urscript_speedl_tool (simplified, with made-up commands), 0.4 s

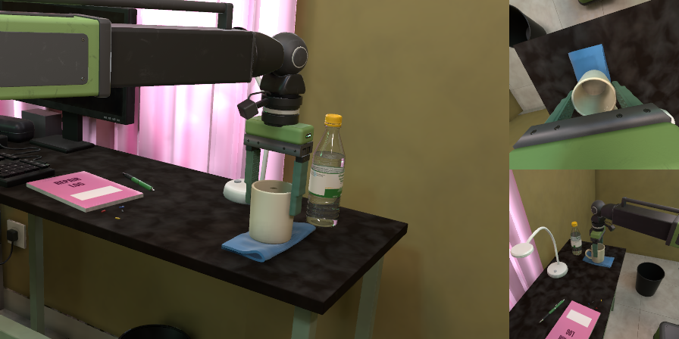R 60 344 1010, 1 100 0, -84 0 54, 79. Camera 419, 2 27 96, 100 -8 0

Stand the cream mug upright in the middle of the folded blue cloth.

speedl(in_tool([0.000, 0.000, 0.002, 0.00, 0.00, 0.00]), a=5)
rq_move(0)
